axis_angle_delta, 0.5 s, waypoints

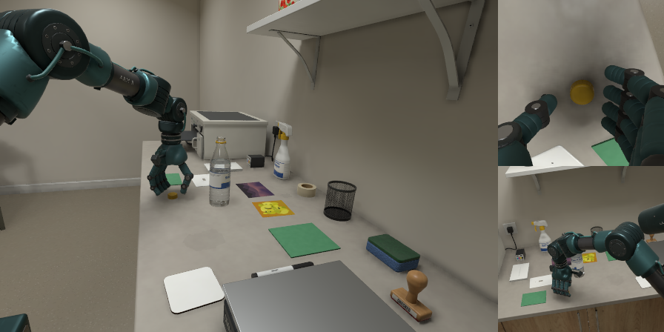R 460 488 36, 0 0 -100, -87 50 0, 51, tips 0 -37 145, 35 32 146, 12 32 147, -12 32 147, -35 33 147. Camera 396 -349 368, 34 89 -29, 94 -34 6

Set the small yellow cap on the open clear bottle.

position: 0.0 0.0 -1.3; gripper: 4.4; thumb: 0.0 0.4 0.0; index: 0.0 -0.2 0.0; middle: 0.0 -0.3 0.0; ring: 0.0 -0.3 0.0; little: 0.0 -0.3 -0.1
